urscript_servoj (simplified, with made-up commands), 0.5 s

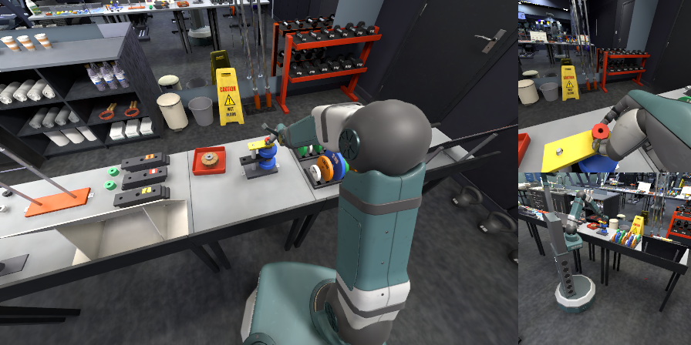R joints -22 25 112 -7 50, 619 265 980, 16 56 -81, 96 -27 0, 13, tips 11 28 123, 15 68 126, 6 45 63. Torso joints 599. Base. Head 11 53. Camera 13 188 1543, 60 12 -79, 19 -98 0
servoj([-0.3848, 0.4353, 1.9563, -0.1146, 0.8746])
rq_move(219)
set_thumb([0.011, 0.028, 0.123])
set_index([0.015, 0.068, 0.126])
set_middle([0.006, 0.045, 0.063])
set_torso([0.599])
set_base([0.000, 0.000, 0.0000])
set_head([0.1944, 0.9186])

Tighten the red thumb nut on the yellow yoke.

servoj([-0.3842, 0.4382, 1.8844, 0.0307, 0.7284])
rq_move(178)
set_thumb([0.014, 0.016, 0.124])
set_index([0.016, 0.078, 0.125])
set_middle([0.006, 0.043, 0.071])
set_base([0.000, 0.000, 0.0001])
